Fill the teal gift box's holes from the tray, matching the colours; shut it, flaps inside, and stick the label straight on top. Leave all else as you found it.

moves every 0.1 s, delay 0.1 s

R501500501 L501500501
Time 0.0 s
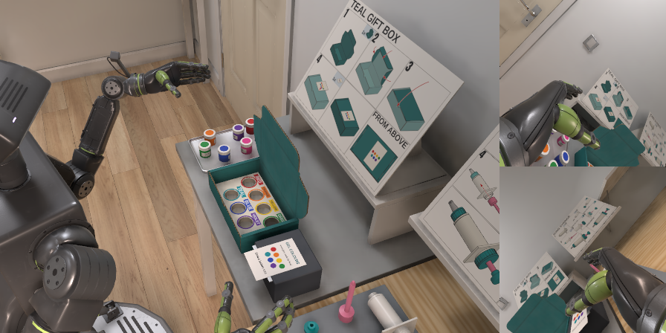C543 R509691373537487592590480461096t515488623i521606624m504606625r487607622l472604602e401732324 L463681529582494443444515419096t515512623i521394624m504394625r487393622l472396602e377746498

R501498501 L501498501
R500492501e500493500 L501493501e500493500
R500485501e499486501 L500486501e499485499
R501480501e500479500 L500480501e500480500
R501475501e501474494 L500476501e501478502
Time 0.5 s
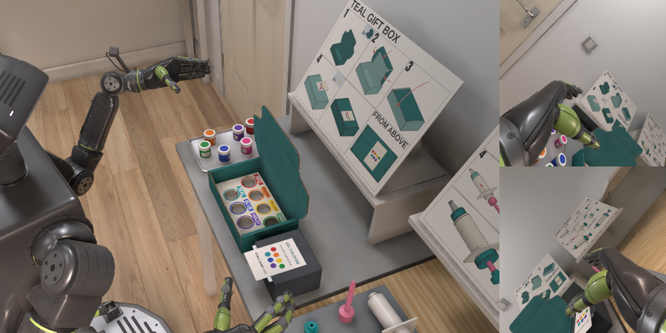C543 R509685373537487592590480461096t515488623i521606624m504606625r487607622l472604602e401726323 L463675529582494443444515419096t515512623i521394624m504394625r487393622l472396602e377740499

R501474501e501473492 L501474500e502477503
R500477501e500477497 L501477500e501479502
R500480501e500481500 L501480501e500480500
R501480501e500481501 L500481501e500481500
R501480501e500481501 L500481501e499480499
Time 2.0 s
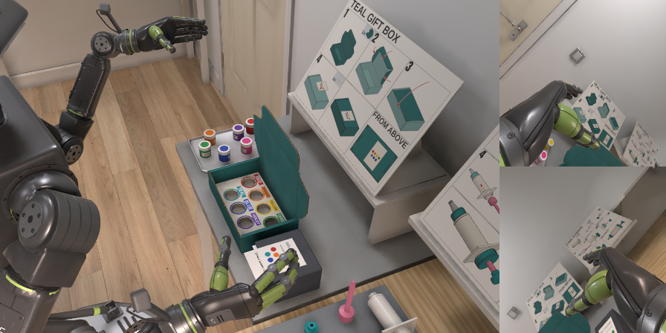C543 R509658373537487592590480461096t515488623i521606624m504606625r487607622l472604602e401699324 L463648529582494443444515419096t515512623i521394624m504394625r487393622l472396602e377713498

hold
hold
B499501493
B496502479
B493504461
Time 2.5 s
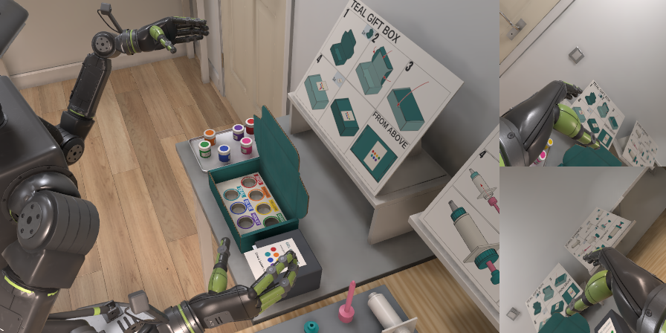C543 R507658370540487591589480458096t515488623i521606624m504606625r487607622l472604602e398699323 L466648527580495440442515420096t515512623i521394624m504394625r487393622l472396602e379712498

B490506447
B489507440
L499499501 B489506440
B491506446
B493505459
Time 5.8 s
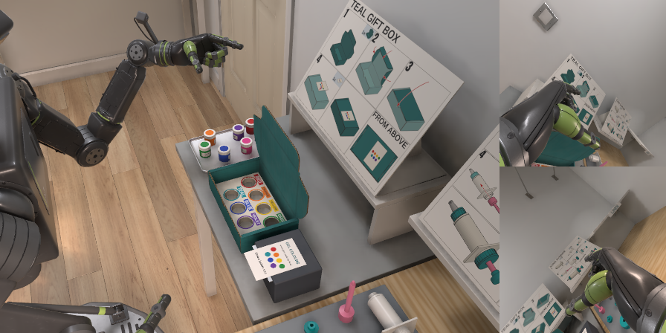C543 R485657341561487578575480437072t515488623i516605624m506544578r490539570l479538562e368699324 L485648503562494422423515438072t515512623i515395624m506456575r490460566l478461560e394712498

Rr500501496
hold
hold
L501499500501500500500
L502498496504501499500
L503495491508502499500
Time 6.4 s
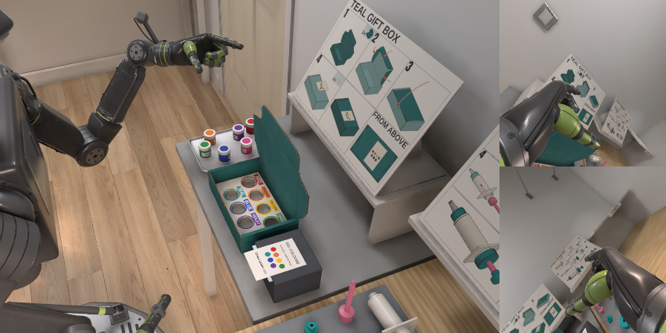C543 R485657341561487578575480437072t515488623i516605624m506544574r490540567l479539559e368699324 L486648503562495422423516438072t515512623i515395624m506456575r490460566l478461560e394712499

L505493485514503498500e502491515
L506492479519504497500e501488521
L506494476524504496500e501484524
L506496473529505495500e501481527
L506500472532506495500e501477529
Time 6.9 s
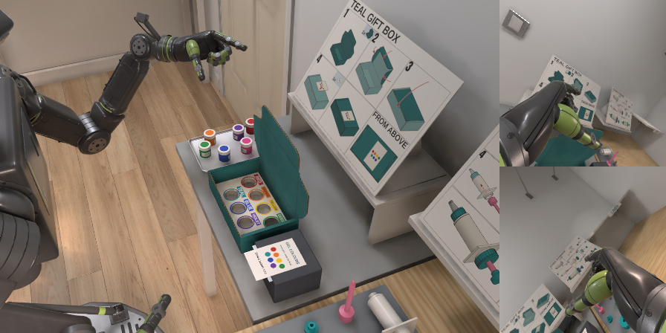C543 R485657341561487578575480437072t515488623i516605624m506544574r490540567l479539559e368699324 L488646492557521421421539453072t515512623i515395624m506456575r490460566l478461560e395704510

L505506473535507495500e499473531
L503513477537507494500e496469533
L502519483539507494500e493467533
L500525490540507495500e490464532
L497530500540507496500e486462530
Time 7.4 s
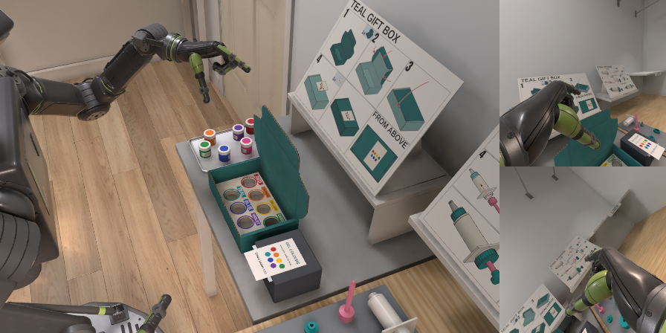C543 R485657341561487578575480437072t515488623i516605624m506544574r490540567l479539559e368699324 L490654481552565445423563502072t515512623i515395624m506456575r490460566l478461560e392687527

L495534510539507498500e483462527
L493535519537507499500e480462524
L490535528535507500500e476463521
L487534535532506501500e474466517
L484532538529505502500e474469513
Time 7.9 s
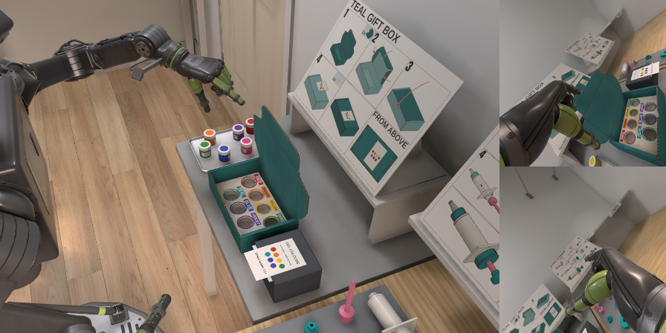C543 R485657341561487578575480437072t515488623i516605624m506544574r490540567l479539559e368699324 L486674492549587495427544552072t515512623i515395624m506456575r490460566l478461560e380667539

L482529539526505503500e474472510
L480525539522504504500e474476507
L480521537519503504500e474480505
L481518533516503503500e479484502
L483514527512503503500e481488501
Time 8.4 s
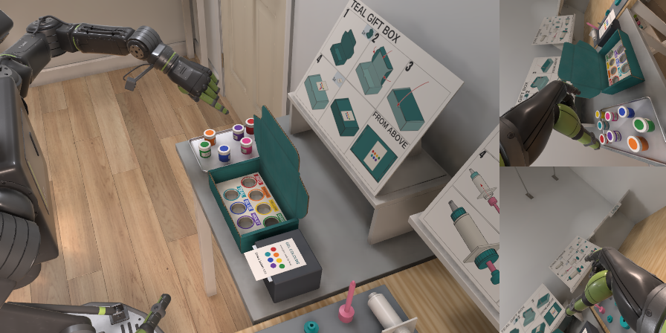C543 R485657341561487578575480437072t515488623i516605624m506544574r490540567l479539559e368699324 L475689514544585529430512571072t515512623i515395624m506456575r490460566l478461560e366655543

L486510521509502503500e486492500
L490508515506501502500e489494500
L495505509504500501500e494496500
L499501503
hold
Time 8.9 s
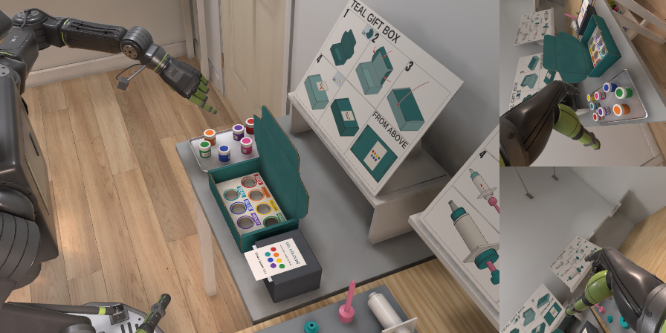C543 R485657341561487578575480437072t515488623i516605624m506544574r490540567l479539559e368699324 L468693523543582539432500573072t515512623i515395624m506456575r490460566l478461560e361652543

hold
hold
hold
hold
L502499500
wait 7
R503501503499499500500
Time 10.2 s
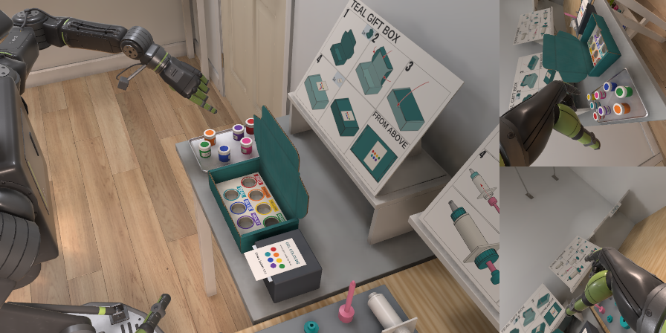C543 R485657341561487578575480437072t515488623i516605624m506544574r490540567l479539559e368699324 L469693523542582539432500573072t515512623i515395624m506456575r490460566l478461560e361652543

R506502508498496500500
R510502513496493500500
R514503519494491499500
R517505525491489499500e528509486
R518505530488487499500e534508484
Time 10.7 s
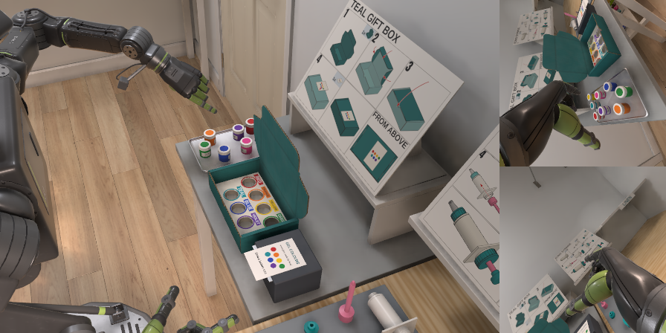C543 R490659350550494587583473451072t515488623i516605624m506544574r490540566l479539559e378702319 L469693523542582539432500573072t515512623i515395624m506456575r490460566l478461560e361652543

R519505535486485498500
R519506538484483497500e546503480
R519506541485481497500e552502482
R520502542491480500500e556500485
R520499542496481503500e557497489
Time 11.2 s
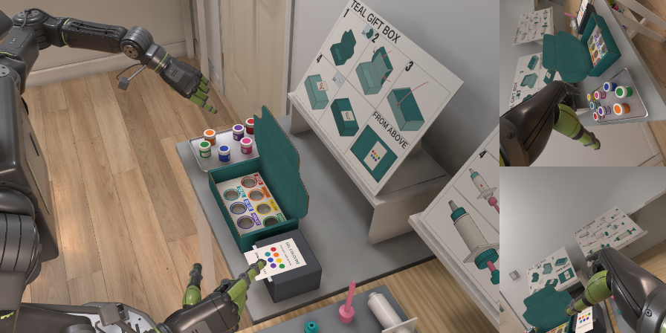C543 R499663372519515597591461489072t515488623i516606624m506544574r490540566l479539559e405704310 L469693523542582539432500573072t515512623i515395624m506456575r490460566l478461560e361652543

R518498540496482504500e556493491
R517498538494483505500e556487492
R516499534491484505500e554481492
R515500528489486505500e550475492
R514501522487489505500e544471491
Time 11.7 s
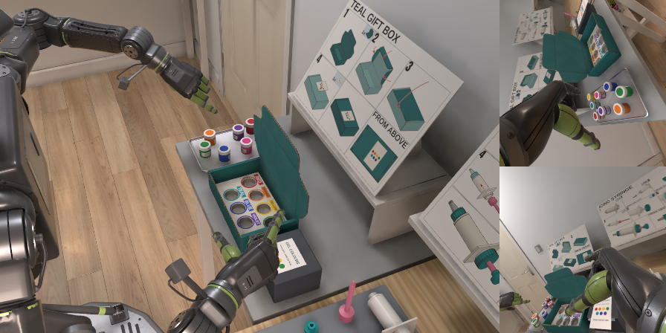C543 R507663392486529595592470523072t515488623i516606624m506544574r490540566l479539559e435696306 L469693523542582539432500573072t515512623i515395624m506456575r490460566l478461560e361652543

R515501514486492505500
R516501506485495505500
R517501499485498504500e526464491
R517501493486500504500e519465491
R516500487487502504500e514467492
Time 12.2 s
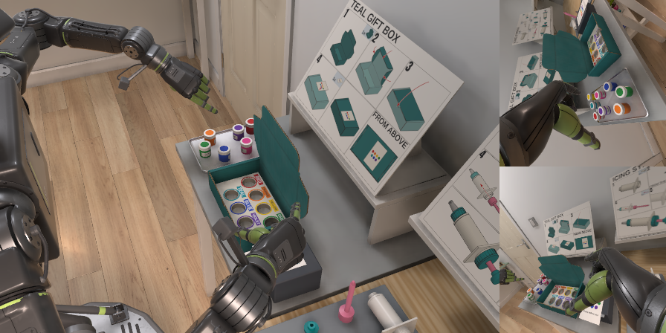C543 R515666395474552581592486538072t515488623i516606624m506544574r490540566l479539559e452677302 L469693523542582539432500573072t515512623i515395624m506456575r490460566l478461560e361652543

R515499484488503503500e509469492
R513498482489504503500e506472493
R511497482491504503500e504476494
R508497484493504502500e501483495
R506497487495503501500e500486496
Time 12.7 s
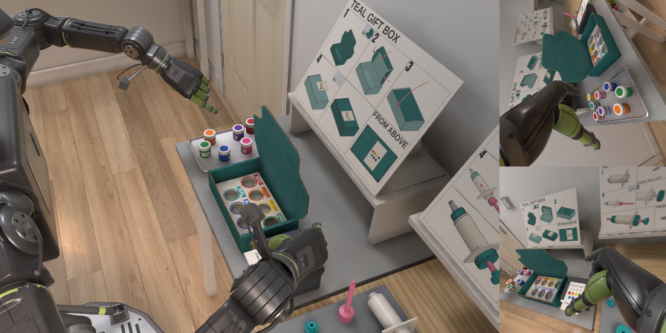C543 R523666385476565572594498533072t515488623i516606624m506544574r490540566l479539559e455664299 L469694523542582539432500573072t515512623i515395624m506456575r490460566l478461560e361652543

R504498491497502501500e499491497
R501498495
hold
hold
hold
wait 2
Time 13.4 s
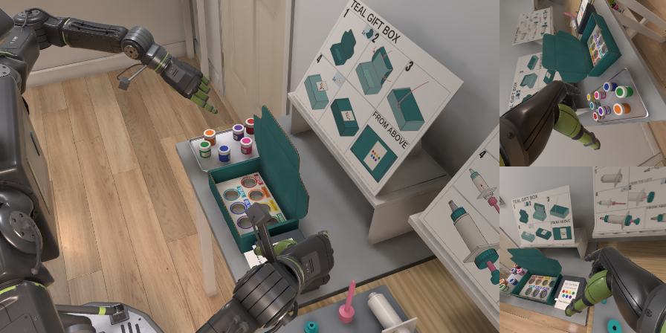C543 R524665383477567571595500531072t515488623i516606624m506544574r490540566l479539559e455661298 L469693523542582539432500573072t515512623i515395624m506456575r490460566l478461560e361652543

R498498501
hold
R499498500
hold
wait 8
R503506501t500505501i500496501 L503507501t500492502i500514502
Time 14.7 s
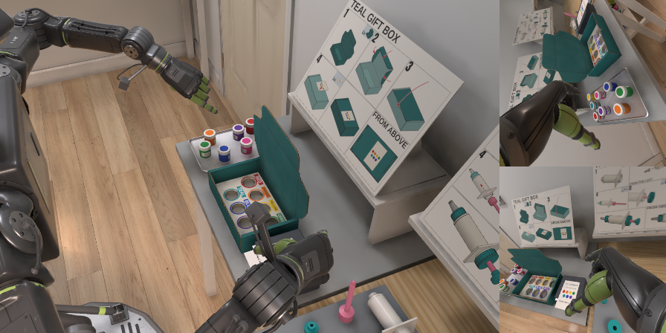C543 R524665383477567571595500531072t515488623i516606624m506544574r490540566l479539559e455661298 L469693523542582539432500573072t515512623i515395624m506456575r490460566l478461560e361652543

R506514503 L506514503t500488502i500517502
R509518504i500496501 L509518504t500489501i500515501
R509518504 L509518504t500489500i500511500
R508516504t500501500 L508516503500500500500t500491500i500511500
R506513503 L506513503t500490500i500511500
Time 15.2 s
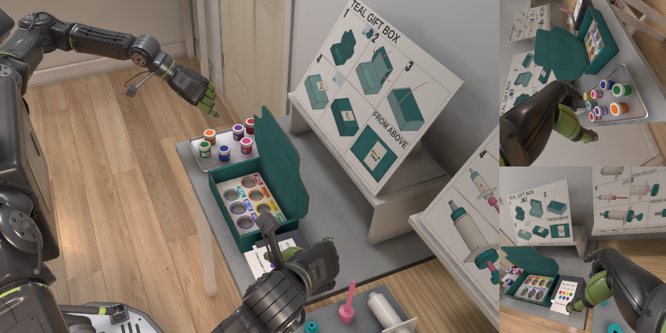C543 R528673385477567571595500531064t515493624i516601625m506544574r490540566l479539559e457667302 L473702525542582539432500573047t515497625i515415626m506456575r490460566l478461560e365655543

R503507502 L503507501t500490500i500504500
Lt500491500i500503500
Lt500499500i500505500
Lt501487498i502519496m500500497r500500498l501499498
Lt500497500i500500499m500500499r499500500l501500500
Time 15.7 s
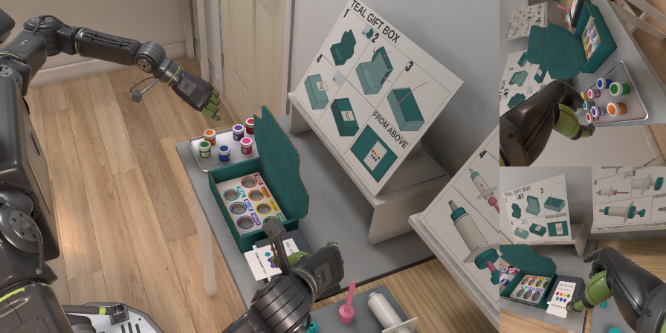C543 R530676385477567571595500531063t515494624i516601625m506544574r490540566l479539559e458668302 L475705525542582539432500573031t515486625i515425626m506456575r490460566l478461559e366656542

Li499495500r500500501
L498499501r500500501l500500501
Lm500500501
L498498500
hold
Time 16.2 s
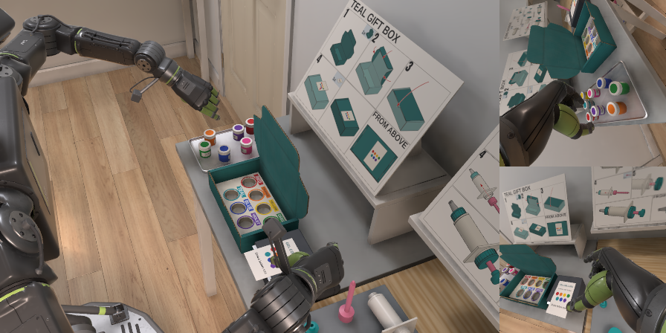C543 R530676385477567571595500531063t515494624i516601625m506544574r490540566l479539559e458668302 L474705526542582539432500573028t515483625i515424625m506456574r490460566l479461559e366656543

hold
hold
L496512499
L494526499
L493531498
L493529498
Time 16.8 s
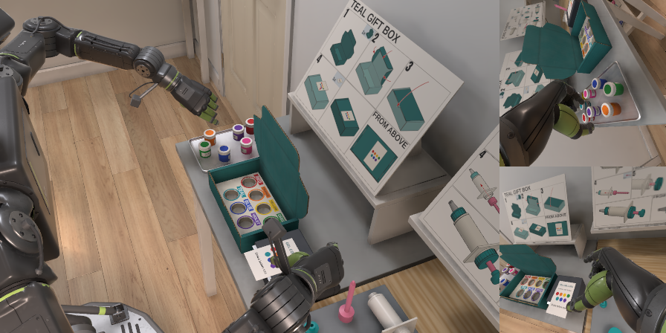C543 R530676385477567571595500531063t515494624i516601625m506544574r490540566l479539559e458668302 L473712525542582539432500573028t515483625i515424625m506456574r490460566l479461560e365658542

L495525499
L498520499
L499511500
hold
hold
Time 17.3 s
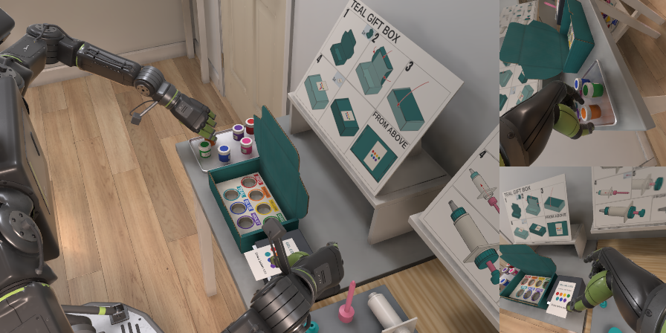C543 R530676385477567571595500531063t515494624i516601625m506544574r490540566l479539559e458668302 L471723525542582539432500573028t515483625i515424625m506456574r490460566l479461560e366661542

hold
Lt500493499i500510500
hold
Li500505500
Lt499500500
Lt500497499i501504499
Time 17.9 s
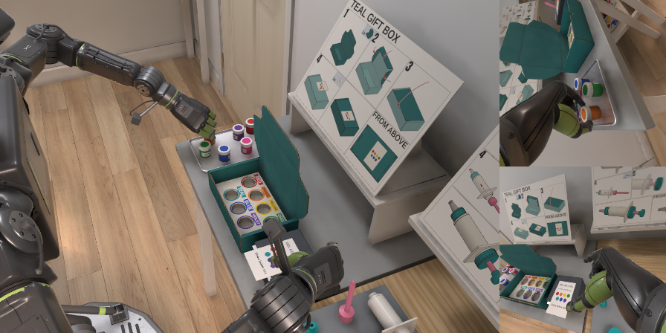C543 R530676385477567571595500531063t515494624i516601625m506544574r490540566l479539559e458668302 L471723525542582539432500573019t515478624i515430625m506456574r490460566l479461560e366661542

Lt500493499i501509498m500500497r500500497l500500498
Lt500491498i501510498l501500497
Lt501493499i501507499m500500497r500500497
L499491499t501492499i501507499m500500497r500500497l501499497
L500477498m500500497r500500497
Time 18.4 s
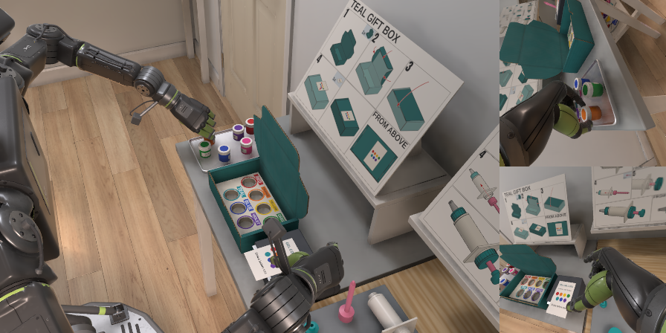C543 R530676385477567571595500531063t515494624i516601625m506544574r490540566l479539559e458668302 L471722525542582539432500573018t515477624i516433625m506456571r490460562l479461556e365661542

L504465491t501491498i501508498m500500497r500500497l500500498
L510461480i501509498m500500497r500500497l500500498
L517467469m500500497l500500498
L522480461m500500497r500499497l500499498e535506497
L525491456t501491499m500500497l500499498e541510494
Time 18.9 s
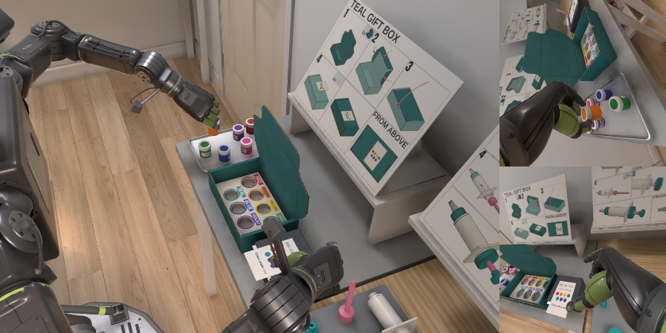C543 R530676385477567571595500531063t515494624i516601625m506544574r490540566l479539559e458668302 L479706512542582539432500573017t515477624i516433625m506456566r490460558l479460553e375660542

L525496454i501510498e544513490
L525498454t501490498m500499498r499499499l500499499
L525499454t500489498
L525499454
R498499500 L525499454i501511497r500498499
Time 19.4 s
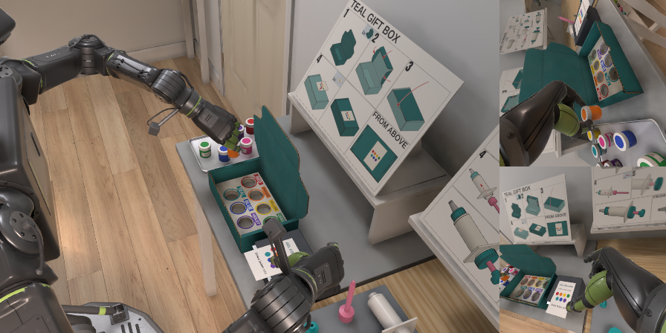C543 R530676385477567571595500531063t515494624i516601625m506544574r490540566l479539559e458668302 L494705487542582539432500573018t515477624i515433626m506455563r490458557l478458551e400668534

L523503456
L521511460
L516519470t501488497
L508523484e510512486
L502519494e502508494
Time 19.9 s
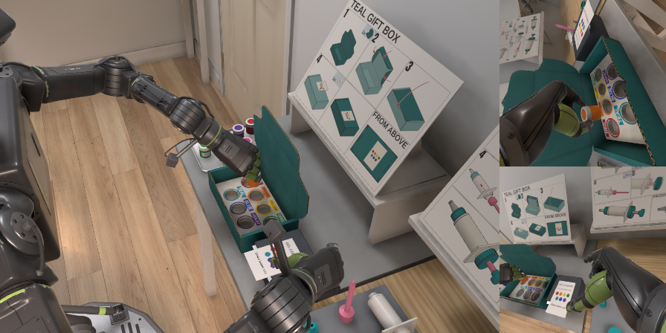C543 R530677385477567571595500531063t515494624i516601625m506544574r490540566l479539559e458668302 L505713469541582540432499573017t515477624i515433625m506455563r490457556l478458551e415675522

L499508499
hold
hold
hold
L500506499500500498500
L501513498500500497500
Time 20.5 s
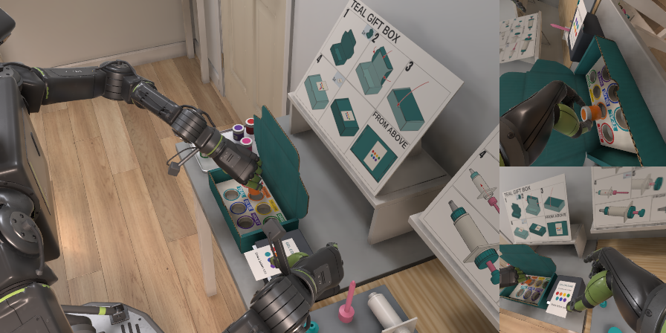C543 R530676385477567571595500531063t515494624i516601625m506544574r490540566l479539559e458668302 L505715468542582539432500573017t515477624i515433625m506455563r490457556l478458551e415677521

L500516498
L499515500
L499509500
hold
hold
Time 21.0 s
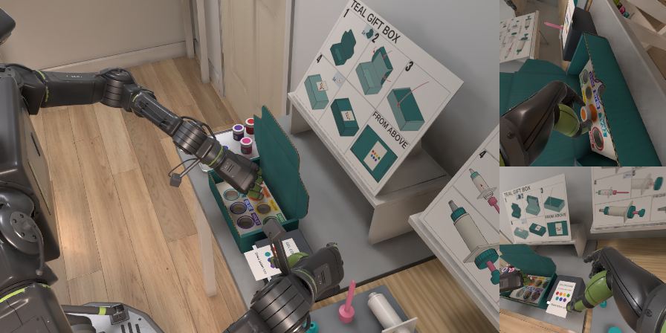C543 R530676385477567571595500531063t515494624i516601625m506544574r490540566l479539559e458668302 L506722467544581539432501573017t515477624i515433625m506455563r490457556l478458551e414680519

Lt501491498i501508498
Lt500497500i500503500
Lt500501500i500499500
Lt500503500i500497500
Lt500505500i500495500
hold
Lt500501500i500496500m500501503r500502502l500501502
Lt501499500m500501506r500503504l501502503
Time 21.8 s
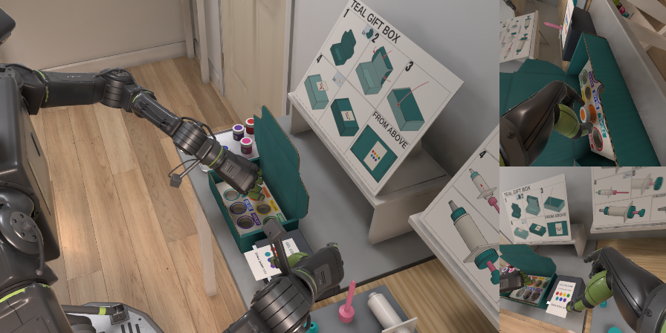C543 R530676385477567571595500531063t515494624i516601625m506544574r490540566l479539559e458668302 L506723467544581539432501573026t514482624i515427626m506455563r490457556l478459551e414680519

L498496501r500502507l501502505
L497484506m500500506l500501503
L494473513m500500506r500500503l500500502
L488473528499498501500r500500502l500500502
L483480543498496502500r500500502
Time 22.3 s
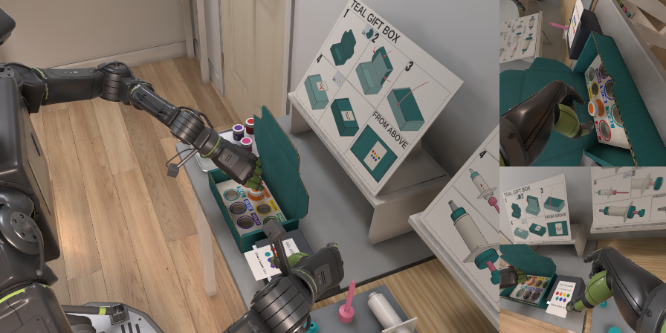C543 R530676385477567571595500531063t515494624i516601625m506544574r490540566l479539559e458668302 L504715471544581539432501573025t515481624i515426626m506456572r490459563l478460556e413677522

L481489550498496502500r500500502
L480496551498496502500r500500502l500500502
L482499552498495503500m500500501e467484521
L485499553498495503500
L489499554499496502500l501500501
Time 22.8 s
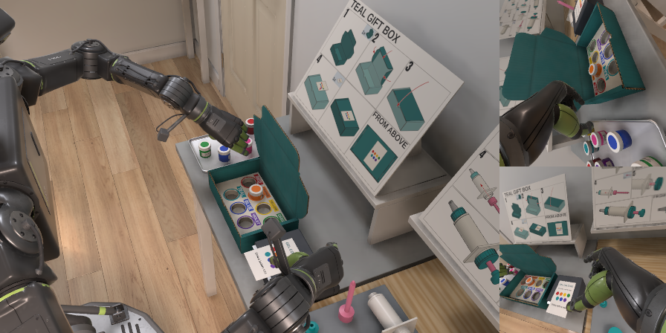C543 R530676385477567571595500531063t515494624i516601625m506544574r490540566l479539559e458668302 L493711502536584540425501566025t515481624i515426626m506456574r490459566l478461559e392667537

L493500555499496502500
L499501554498496502500
L504505551498496502500
L504512537499497501500
L501517520
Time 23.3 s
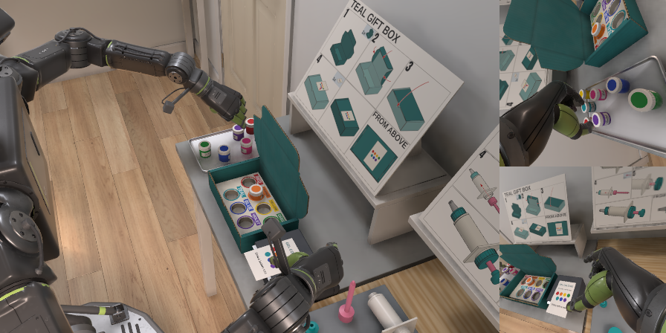C543 R530676385477567571595500531063t515494624i516601625m506544574r490540566l479539559e458668302 L492714529531587539421500561025t515481624i515426626m506456574r490459566l479461560e385664539

L499513508
hold
hold
hold
hold
L500509499t500502500i500498500
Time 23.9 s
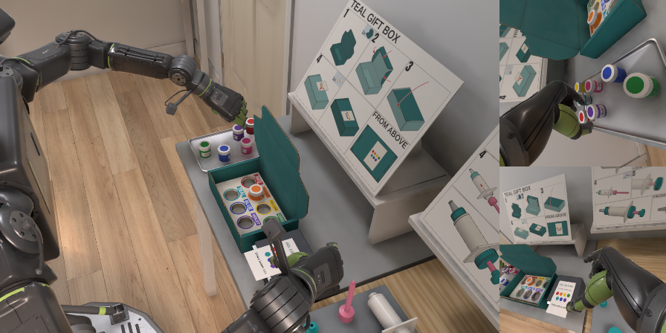C543 R530676385477567571595500531063t515494624i516601625m506544574r490540566l479539559e458668302 L492718531531587540421500561025t515481624i515426626m506456574r490459566l479461560e385665539

L500516499500499501500
L499512499
hold
hold
hold
Lt500495500i500506500
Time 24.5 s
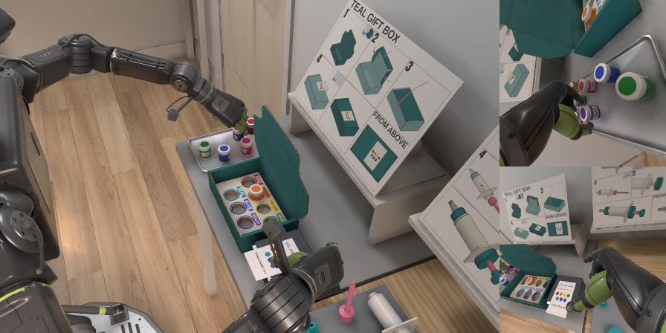C543 R530676385477567571595500531063t515494624i516601625m506544574r490540566l479539559e458668302 L492723530530587540420499560027t515482624i515424626m506456574r490459566l479461560e386667538

hold
Lt500495500i500506500
Lt500496500i500506500
Lt500496500
Lt500499500i500501500
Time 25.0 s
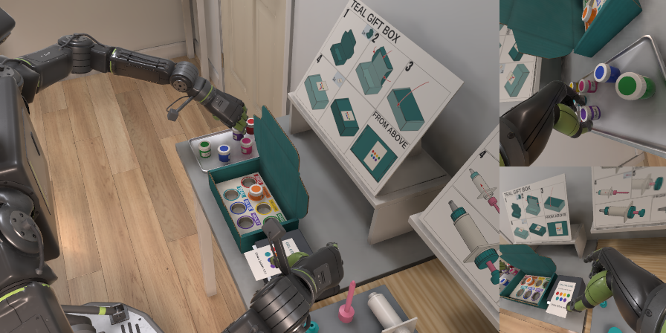C543 R530676385477567571595500531063t515494624i516601625m506544574r490540566l479539559e458668302 L492723530529587540420499560018t515477624i515431626m506456574r490459566l479461560e386667538

Lt501497499i501505498m500500499l500500499
Lt501492498i502510497m500500497r500500497l500500498
Lt501489498i502512497l500500497
Lm500500497r500500497
L499491500t501489498m500500497r500500497l501499497
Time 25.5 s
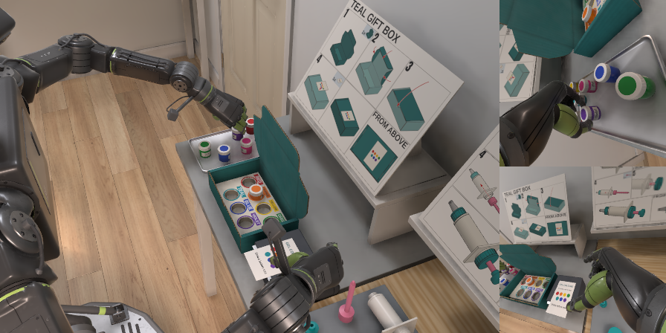C543 R530676385477567571595500531063t515494624i516601625m506544574r490540566l479539559e458668302 L492723530529587540420499560017t515476624i516433625m507456571r490460563l479461557e386667538

L499477499m500500497r500500497
L499466491500501500500m500500497r500500497l501499498
L497462479500503500500m500500497r500500497l500500498e500485504
L495469466500504500500
L494483456500505500500m500500497r500499497l500500498
